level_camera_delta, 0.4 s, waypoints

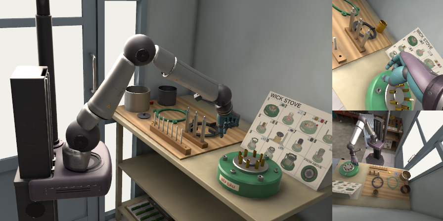R 272 611 1329, 4 100 5, 49 -6 87, 9, tips 15 29 125, 15 64 125, 7 43 74, -10 41 66, -21 40 59. Base. Camera 776, 2 37 93, 100 -6 0

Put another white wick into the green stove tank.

R354520616500467501501t500500500i500500500m499501500r500500500l500499501
